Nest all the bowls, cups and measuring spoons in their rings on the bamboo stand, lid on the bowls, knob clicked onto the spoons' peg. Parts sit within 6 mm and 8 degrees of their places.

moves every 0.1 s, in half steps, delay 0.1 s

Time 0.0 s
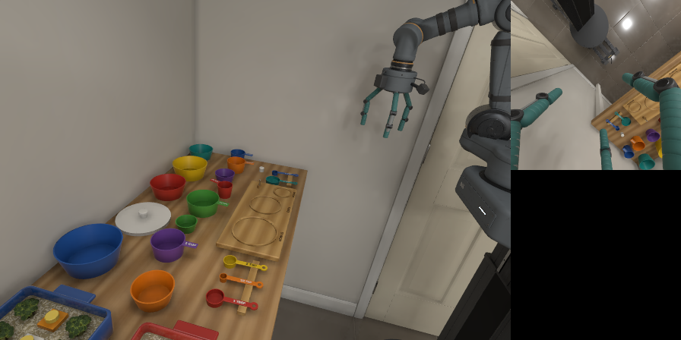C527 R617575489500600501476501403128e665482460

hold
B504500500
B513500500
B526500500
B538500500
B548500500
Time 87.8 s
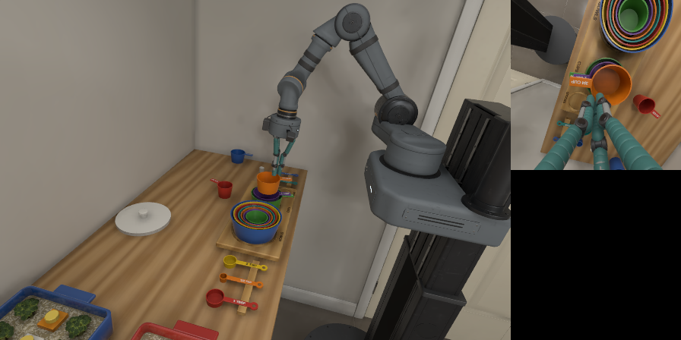C527 R531620482495600494438492422005e567499479

R500542500
R500536500
R500526500
R500520500
R500514500
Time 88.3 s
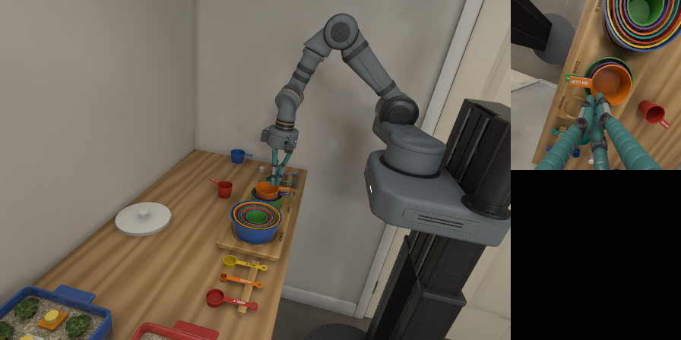C527 R531630482495600494439492421005e561505480

R500508500
hold
hold
hold
R500496500500498500516
hold
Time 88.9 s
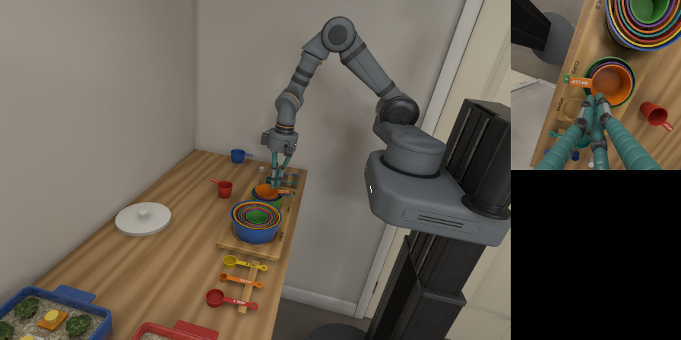C527 R530631482495600494439492421006e561505480

R500496500500500500500
hold
hold
hold
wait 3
R501482502500504500500
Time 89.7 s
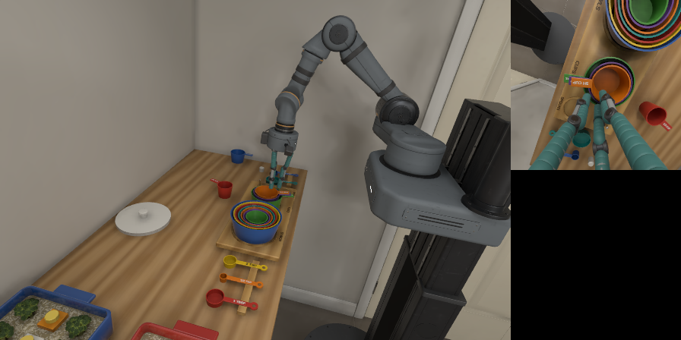C527 R530630482495600494439492421022e561505480

R498464507500508500510
R491456527502520499500
R482456550501532498500
R469464572501546498500
R461474589501558498500
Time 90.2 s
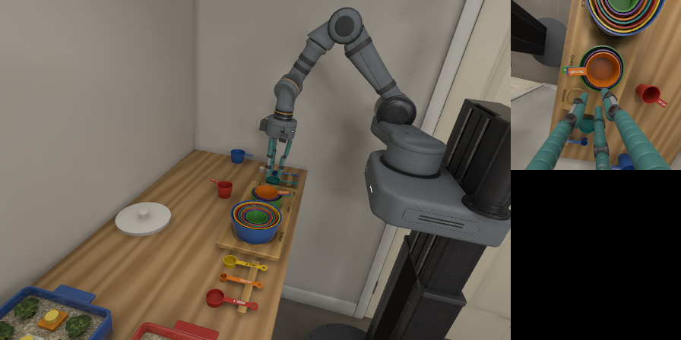C527 R527620493494600497422493438032e565499484

R459486594503564497500
R461492593504568499500
R461496589506570500500
R463498588506572500500e480530532
R461500587505572503500
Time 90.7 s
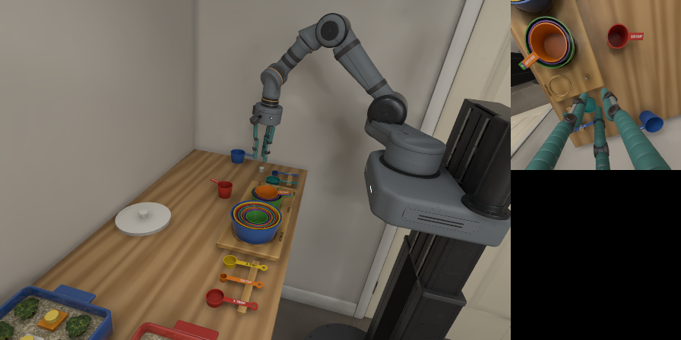C527 R516617518495600503400495498032e559505494

R461502587505572505500
R461504587505572505500
R461508587505572505500
R461512589506570507500
R459516589506568509500
